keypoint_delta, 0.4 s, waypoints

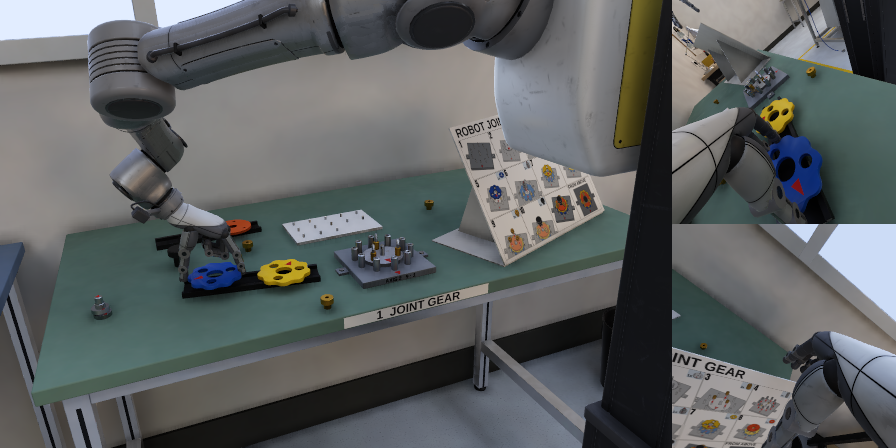R 500 161 1270, 0 100 0, -35 0 94, 104, tips 9 -10 133, 25 112 135, 7 113 135, -11 113 131. L -266 479 974, 0 100 0, -97 0 -22, 67, tips 9 6 134, 17 -106 135, 7 -48 68, -11 -46 60. Base. Camera 514, -2 37 93, 100 5 0

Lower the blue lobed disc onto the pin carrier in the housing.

R500500500501500499501499499t500500500i500500500r500500500 L513414504518500501485500495t501459500i501540500m500500500r500500500 B500500500
